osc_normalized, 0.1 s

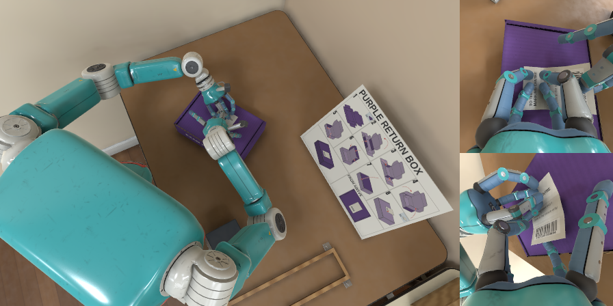R 431 -17 125, 49 43 -76, -84 1 -54, 35, tips 0 -24 123, 93 0 111, 0 25 123, -90 0 114. L 496 -24 94, -13 -70 -70, -62 -49 61, 17, tips 0 16 123, 15 0 123, 0 -14 123, -15 0 124. Base. Camera 109 -288 1018, 27 18 -94, 54 -84 -1

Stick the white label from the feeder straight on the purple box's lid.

[0.000, 0.000, 0.000, 0.000, 0.000, 0.000, 0.46, 0.000, 0.000, 0.000, 0.000, 0.000, 0.000, 0.000, 0.000, 0.000, 0.000, 0.000, 0.000, 0.001, 0.000, 0.002, 0.000, 0.000, 0.000, 0.38, 0.000, 0.000, 0.000, 0.000, 0.000, 0.000, 0.000, 0.000, 0.000, 0.000, 0.000, 0.000, 0.000, 0.000, 0.000]
